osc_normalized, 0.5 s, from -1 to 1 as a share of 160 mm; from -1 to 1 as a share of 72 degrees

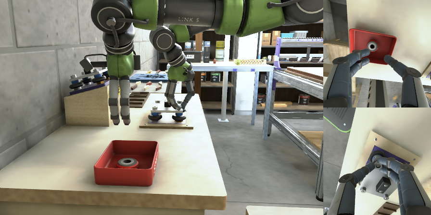R 545 4 68, 1 0 -100, 66 75 1, 7, tips 0 -13 144, 12 11 145, -12 11 146. L 563 366 125, 0 0 -100, 38 -93 0, 32, tips 0 25 145, 12 -25 146, -12 -25 147. Base. Camera 259 896 291, 36 -90 -24, -93 -37 0

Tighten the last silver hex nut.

[-0.002, 0.014, 0.001, 0.000, 0.004, -0.769, 1.00, 0.000, 0.009, 0.000, 0.000, 0.000, 0.003, 0.000, 0.002, -0.001, 0.000, 0.000, 0.000, 0.000, 0.000, 0.000, 0.49, 0.000, 0.000, 0.000, 0.000, 0.000, 0.000, 0.000, 0.000, 0.000, 0.000, 0.000, 0.000]
